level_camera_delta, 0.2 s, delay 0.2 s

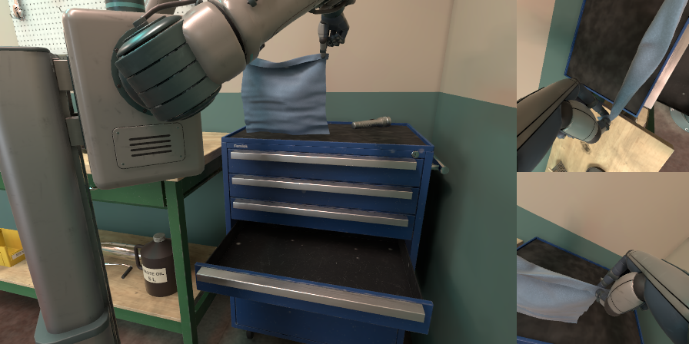R 199 -57 988, -10 96 27, 45 -20 87, 0, tips 15 46 119, 17 59 122, 7 33 70, -8 29 64, -17 31 57. L -43 -58 1090, -53 80 -30, -45 -56 -69, 0, tips 14 -45 120, 17 -58 122, 7 -33 70, -8 -29 64, -17 -31 56. Camera 606, -1 30 95, 100 2 0

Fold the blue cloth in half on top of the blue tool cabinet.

R480495463492489504500t504521489i505471487m500500500r500500499l501500501 L471495444485505524500t505476487i504529487m500500499r500500499l501500500
